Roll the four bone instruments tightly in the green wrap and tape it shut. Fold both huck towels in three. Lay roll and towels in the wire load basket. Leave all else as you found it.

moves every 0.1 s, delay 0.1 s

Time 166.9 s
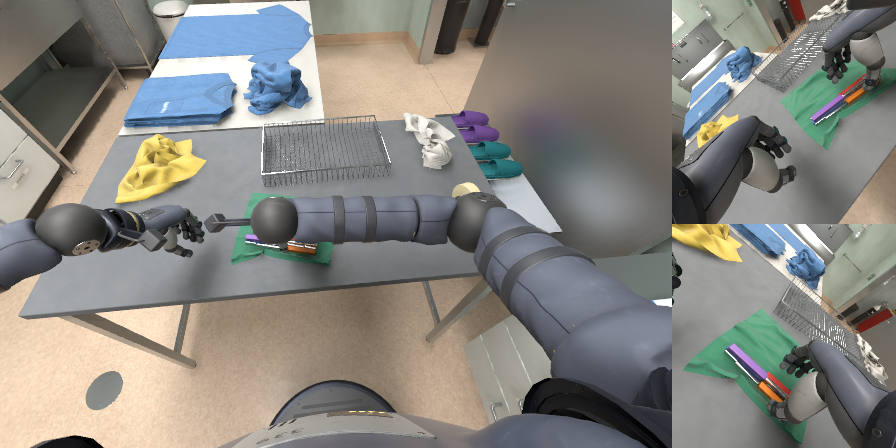C554 R474631341498600500493500600050t515515624i521579625m504579625r487580622l473582609e560587318 L425626332509600498476500403020t515471624i521436626m504436625r488435621l472433609e364560250 E494554

R526499491500498501500e528498498 L513504500
R526499491500497500500 L512504501
R526498491499497500500 L512504501
R526498491499498501500 L512503500
R524498492500498501500 L511503500
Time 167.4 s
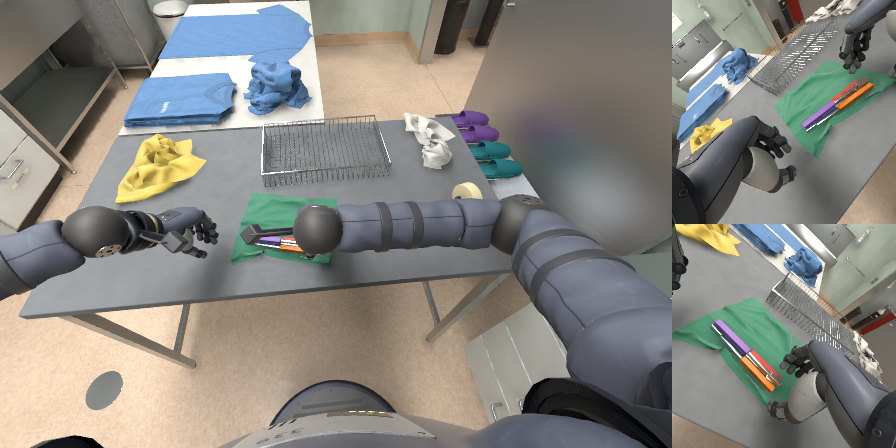C554 R488630336496600499488500599050t515514624i521579625m504579625r487580622l473582609e576586316 L432628333509600498476500403020t515471624i521436626m504436625r488435621l472433609e365564254 E494554

R521499493500498501500 L511503500
R516499494 L508503500
R512499496 L505502500
L503501500
R502500500500499500500 L501500500
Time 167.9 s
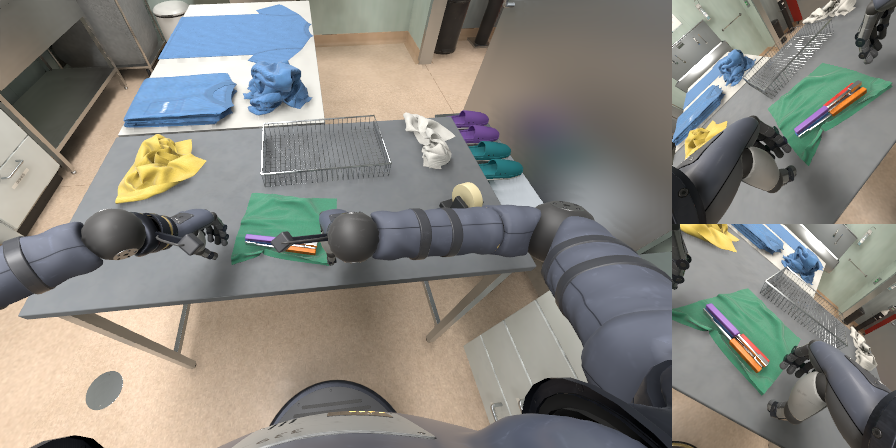C554 R497629333495600499486500599050t515514624i521579625m504579625r487580622l473582609e585586313 L436630333509600498476500403020t515471624i521436626m504436625r488435621l472433609e367566257 E494554

R500500500e501496502
hold
hold
R499501499500501500500t500504500i500496500m500496500r500496500l500496500 L501501500t500501500m500499500r500499500
R499502500500502499500t500512500i500488500m500488500r500488500l500488500 L502502500
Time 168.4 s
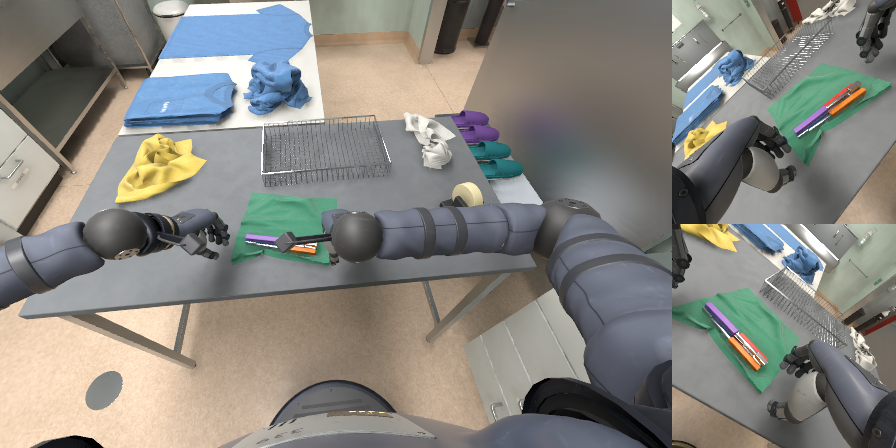C554 R497629333495600499486500599050t515515624i521579625m504579625r487580622l473582609e585585314 L436630333509600498476500403020t515471624i521436626m504436625r488435621l472433609e367566257 E494554

R498502500500502499500i500488500m500488500r500488500l500488500 L503503501500500501500
R497502500500502499500t500511500i500489500m500489500r500488500l500489500 L504503501501501501500
R498503499500503499500t500504500m500495500r500494500l500495500 L505503501501501501500
R498503499500503499500t500503500m500497500 L505503501
R498503500501503499500t500502499i500498499l500499500 L505504501501501501500
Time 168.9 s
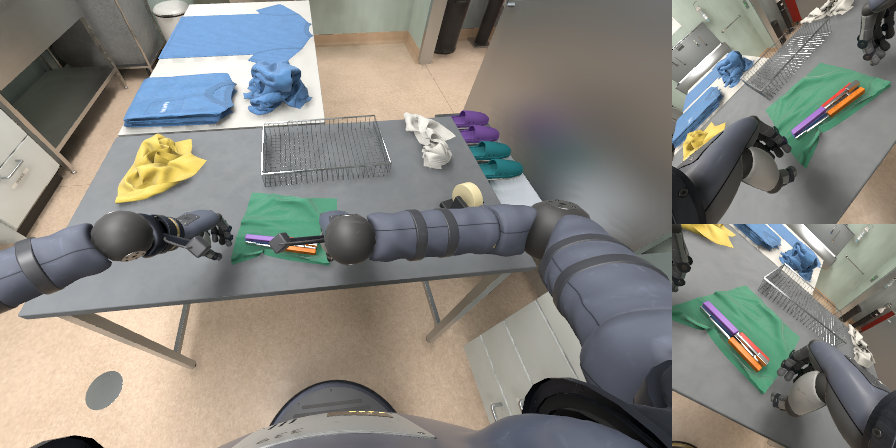C554 R497631333496600500490500600022t515528625i521564626m504565625r487565622l472567609e581587314 L438631333508600499475501403021t515471624i521436626m504435625r488434621l472433609e368568259 E494554

R497503500501503499500t500507498i500496499m500497499 L504504501
R497503500500503500500t500501500i501500500m499500500 L504504501500500501500
R497502500500503500500i500501501m500501500 L504503501500500501500
R498502499500503499500m500501500 L504503501501501501500
R498503499500503499500 L504504500501501501500
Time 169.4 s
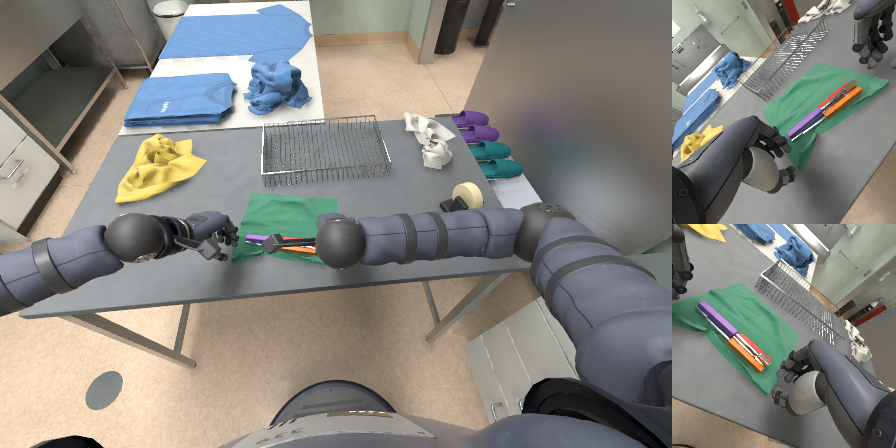C554 R495632333497600500495500600018t515531624i521563625m504563625r487565622l472566609e579588314 L440633334506600499474501403021t515471624i521436626m504435625r488434621l472433609e369569261 E494554

R498503499501502499500 L503505500501501501500
R498503500501502499500 L503504501
R498503500500503499500 L503504501
R498503500500503499500 L502505500e501499503
R498504500500502499500 L501505500
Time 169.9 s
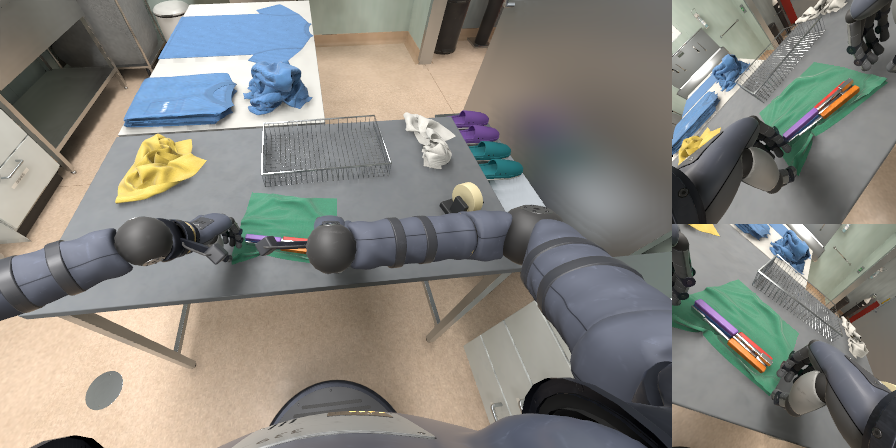C554 R494634332499600501501499600019t515530624i521564626m504564625r487565622l472566609e575590314 L442636334505600501473502404021t515471624i521436626m504435625r488434621l472433609e370571262 E494554

R498505500500502500500 L500505500
R499506500 L500506499
R500507500 L500505500
R500508499 L501505500
R500508499 L501506500
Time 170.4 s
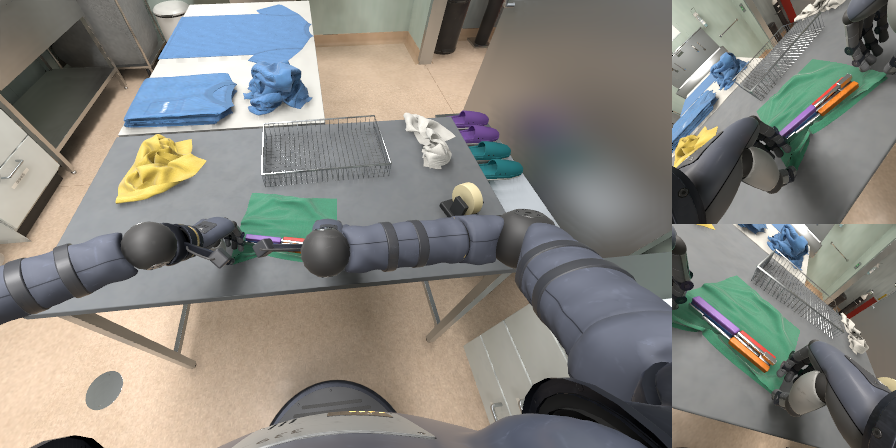C554 R493637333500600501503499600019t515530624i521564626m504564625r487565622l472566609e574592313 L442639334505600501473502404021t515471624i521436626m504435625r488434621l472433609e370572263 E494554

R500508500 L500506500
R500507500 L500504500
R500505500 L500503500
R500504500 L500502500
hold
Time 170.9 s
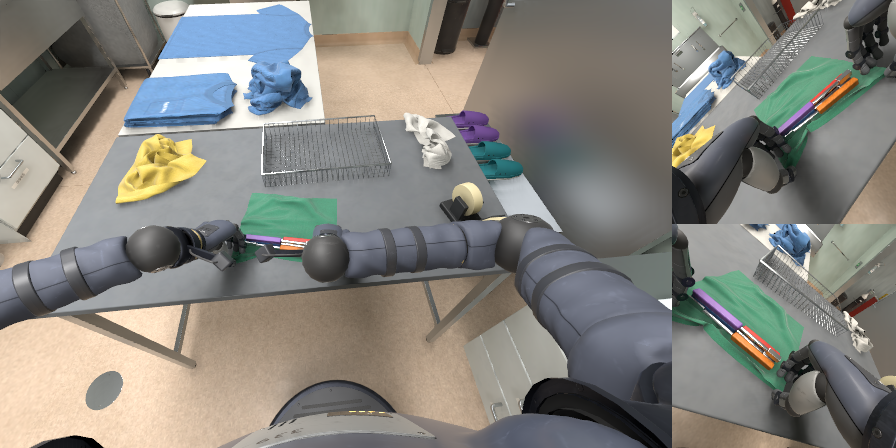C554 R493641332500600501503499600019t515530624i521564626m504564625r487565622l472566609e574593312 L442641334505600501473502404021t515471624i521436626m504435625r488434621l472433609e371573263 E494554

hold
L500500500
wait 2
R500501500 L500501500
R500503500 L500502500
R500504500 L501502500
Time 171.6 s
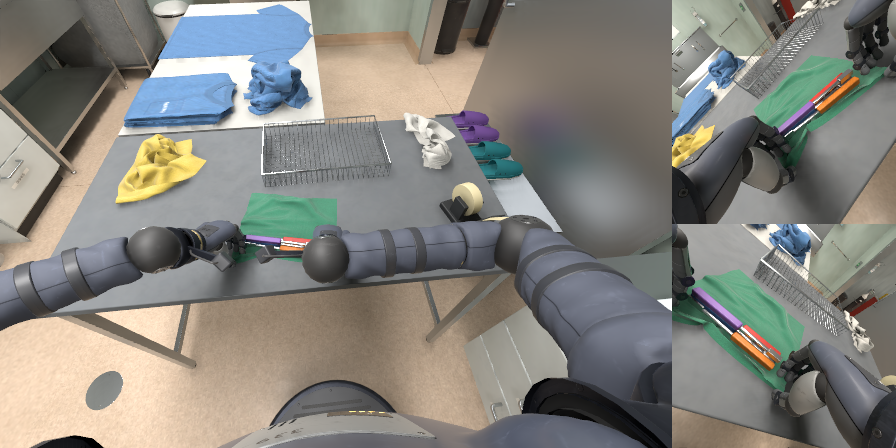C554 R493642333500600501503499600019t515530624i521564626m504564625r487565622l472566609e574593312 L442642334505600501473502404021t515471624i521436626m504435625r488434621l472433609e371573263 E494554

R500504500 L501502499
R500504500 L500502499
R501504500 L500503500
R501504500500500499500 L500504500
L500504500
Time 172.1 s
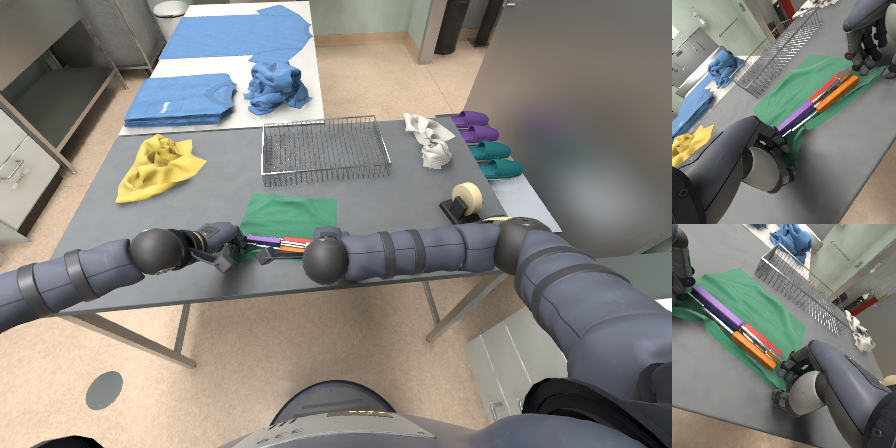C554 R493643333499600501503499600019t515530624i521563626m504564625r487565622l472566609e574594312 L442643335505600501473502404021t515471624i521436626m504435625r488434621l472433609e371574263 E494554

Ri500501499
hold
hold
hold
Rt500503500i500498500m500496500r500495500l500495500 Lt501496500i500505500m500504500r500504500l500505500
Rt500504500r500494500 Li500506500m500505500r500505500
